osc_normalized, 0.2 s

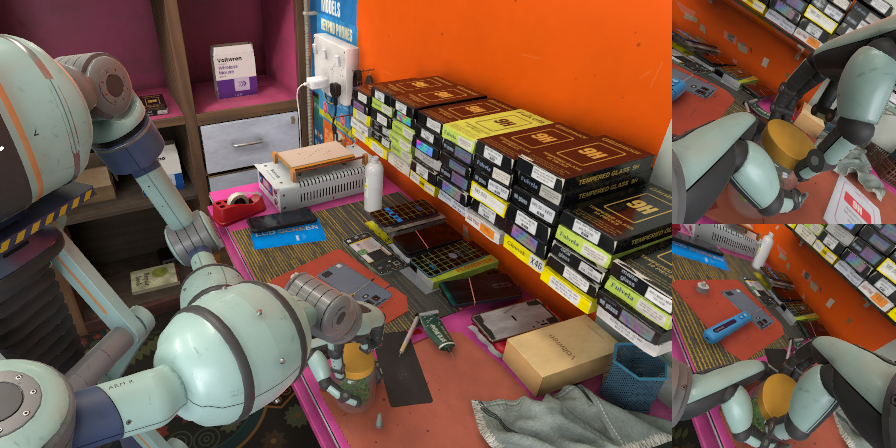R 531 141 94, 1 0 -100, 25 97 0, 55, tips 15 14 124, 24 83 126, 6 84 125, -10 40 62. L 554 134 42, 87 -25 -41, -28 -96 -2, 44, tips 17 -19 123, 20 -78 124, 5 -79 125, -12 -85 121. Camera 687 -360 671, -29 79 -53, 94 34 0

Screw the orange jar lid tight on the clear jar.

[0.000, 0.000, 0.000, 0.000, 0.000, 0.000, 0.16, 0.000, 0.000, 0.000, 0.000, 0.000, 0.000, 0.000, 0.000, 0.000, 0.000, 0.001, -0.011, 0.000, 0.000, 0.000, 0.000, 0.000, 0.000, 0.39, 0.000, 0.000, 0.000, 0.000, 0.000, 0.000, 0.000, 0.000, 0.000, 0.000, 0.000, 0.000]
